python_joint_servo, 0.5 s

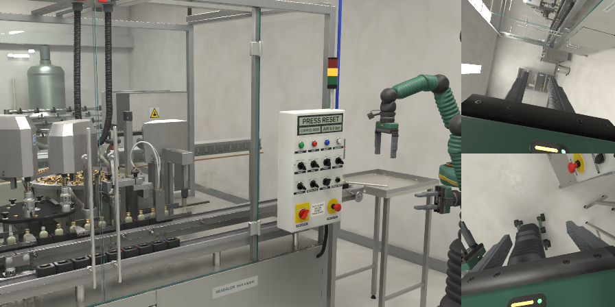R joints 26 17 34 91 -10 74 9, 485 -193 1334, 1 0 -100, 0 -100 0, 108. L joints -22 60 5 139 26 -109 -86, 517 91 1178, 100 0 0, 0 0 -100, 40. Torso joints 858. Base. Camera 1914 1806 1693, -32 -93 -15, -95 32 0
right.servo_j([0.458, 0.302, 0.587, 1.596, -0.176, 1.284, 0.158])
right.gripper.move(0.108)
left.servo_j([-0.380, 1.047, 0.093, 2.420, 0.450, -1.898, -1.507])
left.gripper.move(0.040)
torso.move(0.858)
base.move(0.000, 0.000, 0.000)

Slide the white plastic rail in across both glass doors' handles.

right.servo_j([0.455, 0.310, 0.586, 1.588, -0.181, 1.287, 0.161])
left.servo_j([-0.379, 1.047, 0.091, 2.415, 0.447, -1.892, -1.508])
base.move(-0.035, 0.006, -0.035)
